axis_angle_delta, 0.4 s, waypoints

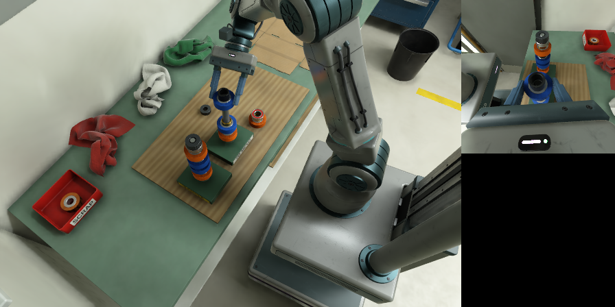R 423 -43 1059, -6 77 -63, 100 8 0, 56. Base. Camera 142 404 1693, 26 -42 -87, -89 -44 -6

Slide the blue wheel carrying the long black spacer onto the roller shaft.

position: 0.0 0.0 -4.5; rotation: -0.98 -0.15 -0.12 0.2; gripper: 4.6
base: 0.0 0.0 0.0
